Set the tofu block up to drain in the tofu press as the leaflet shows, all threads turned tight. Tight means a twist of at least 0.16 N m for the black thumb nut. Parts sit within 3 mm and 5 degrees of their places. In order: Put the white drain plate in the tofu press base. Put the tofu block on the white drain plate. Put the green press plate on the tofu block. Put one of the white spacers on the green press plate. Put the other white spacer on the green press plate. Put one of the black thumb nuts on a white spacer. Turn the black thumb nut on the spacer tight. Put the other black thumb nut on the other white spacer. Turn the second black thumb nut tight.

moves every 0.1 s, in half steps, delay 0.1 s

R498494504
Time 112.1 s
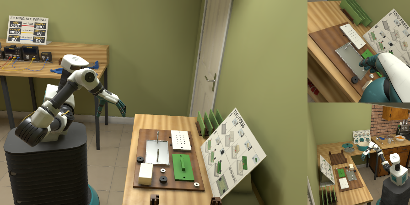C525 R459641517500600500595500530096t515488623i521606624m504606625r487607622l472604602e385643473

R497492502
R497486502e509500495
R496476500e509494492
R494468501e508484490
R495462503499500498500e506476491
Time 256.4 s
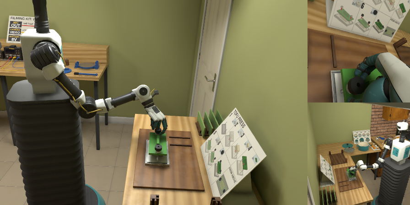C525 R519676546499600500586500449044t515518624i524577625m506577626r491540562l478540556e423651551

R498496501502384499500r500500502
R498496501502384499500r500500502
R498496501502386499500l500500501
R497498502501384502500
R498496501501384502500
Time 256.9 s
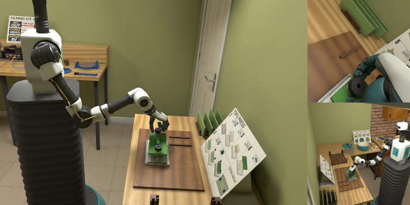C525 R519677546500600499583501556043t515518624i524576625m506576626r490540566l478540558e425652526

R498494501503386501500l501499501
R498496501503386501500
R498496501501388502500
R498494501501394502500t500505500i500495500m501495500
R498494501502414503500
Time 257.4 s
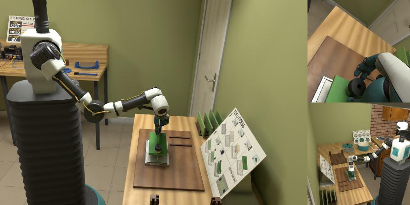C525 R519677546501600499499501600041t515519624i524574625m506575626r490540566l479539559e444636523

R498494501501428502500t500505500i500495500m500495500
R496494500500436500500t500504500i500496500m500494500
R494492501500450500500t499501500i500496500m500494500
R495492503500474500500t499499500i500495500m500497500
Ri500495500m500500499
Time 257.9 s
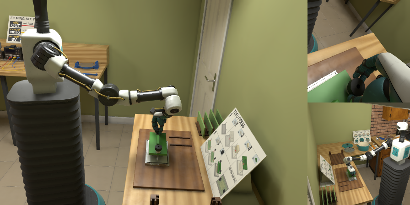C525 R519676546500600500453500588031t516522625i524568625m506568626r490540566l479539559e455622531

Rt499503499i499500500m500498499
Rt500511498i499498499m500495498r500500499l500500499
R497496499500504500500t501514497i499496498m500493498r500500497l500500497
R498496501500526500500t501516496i499493498m500491497l501500497
R497496502500548500500t501517496i499492498m499490497r500500497
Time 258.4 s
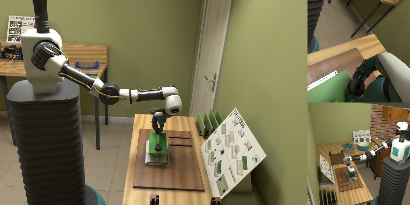C525 R519676546500600500458500591029t515523624i524567625m507568625r491540564l479539557e454623531

R496496500500560500500r500500497l501501498
R496496500500568500500t502519495i499491497m499489496l500500498
R497498502500584500500t503521494i499491497m500489496r500500497l500500498
R497498502499598498500t503523493i498489497m500487495r499500497l500500498
R496498500499608498500m500488496l500501498
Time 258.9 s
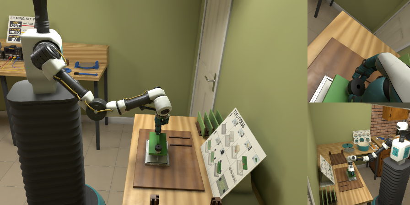C525 R519677546500600500515500599028t514524624i524566625m506567625r491540560l479539554e442638522

R497498502500614500500r500501498l500501498
R497498502500616500500t504522494r500501498
R497500502500616500500
R497500502497616499500m500487495r500501499l500501499
R494500501498618501500
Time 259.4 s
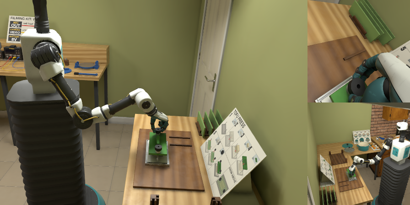C525 R519677546500600501592500539027t515525624i524567625m506568626r490540557l479540552e424653526

R494500501498616501500
R495500503497610502500r499502499
R495500503497592502500
R495500503497572502500
R495500503497562502500
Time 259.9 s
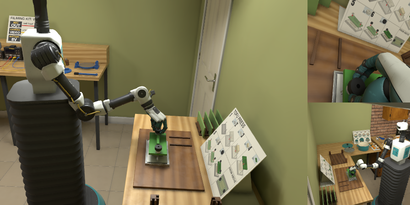C525 R519677546501600501587500450027t515525624i524567625m506568625r490543556l478541551e421653548

R495500503497560502500
R494500501499560503500
R494500501499562503500
R492500502499564503500t508521494m499486495l500501500
R492500502499562503500t510522494
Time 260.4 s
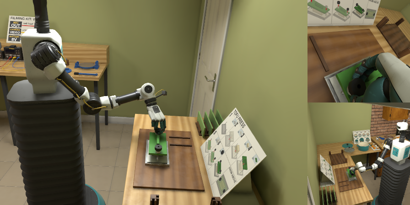C525 R520677546501600501549500413027t510525624i524566625m507568626r490543556l478541551e428646555

R492500502499562503500
R489498502498558504500t510515497i498493498m499489497
R489496502498538504500t506504500i499498500m500496499
R493494504499516503500t503498500i500501500m500502500
Rt503496500i500503500m500505500
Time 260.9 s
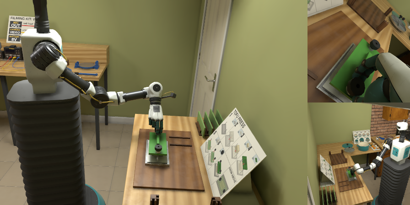C525 R519677546501600500509500400028t507525623i525568626m507569626r490543556l478542551e437638558

R498496504501502502500t503494501i499505500m500506500l500499500
Rt504492501i499508500m500506500r500499502l501498503
Rt504495501i498507500r500498506l501497504
Rt504498500i499504499r500499504l500499504
Ri499500500r501497504l500499503
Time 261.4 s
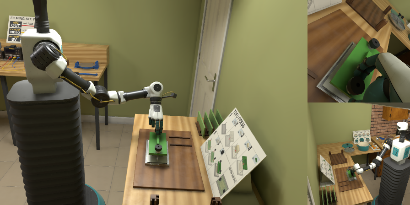C525 R519677546500600500508500400044t513517624i524577626m507576626r490541560l478540554e438637558

Rt502501500i500499500r500498504
R498498501l501500502
Rr500500502l501500502
Rr500501501
Rr500501501l500500502
Rr500501501
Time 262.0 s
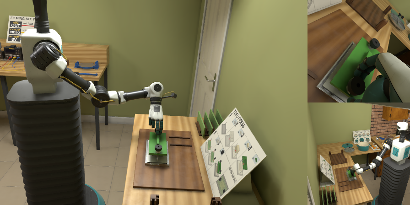C525 R519677546500600500508500400043t515518624i524576625m507576626r490539565l479539558e438637558

hold
R498482501500498500500
R498462501500494500500t500499500i500501500m499501499
R497442502500474500500t500492500i500508500m500508499
R495432503500450500500m500508500
R488430503500434500500
